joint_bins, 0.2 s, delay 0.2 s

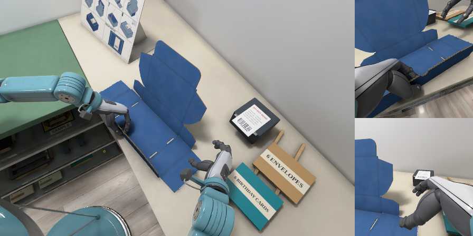R joints 26 28 -11 100 41 -54 45, 591 -213 86, 24 65 -72, 96 -29 5, 78, tips 15 1 124, 21 93 125, 4 93 125. L joints 51 31 -58 99 50 -67 51, 488 65 23, -30 -34 -89, -95 21 24, 0, tips 18 -39 122, 25 -51 123, 4 -53 123. Torso joints 285. Base. Camera 371 -274 644, 40 31 -86, 64 -76 2

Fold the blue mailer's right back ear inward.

129 128 128 127 129 127 128 208 128 128 128 128 128 128 128 128 128 128 128 128 128 128 128 128 0 128 128 128 128 128 128 128 128 128 128 128 128 128
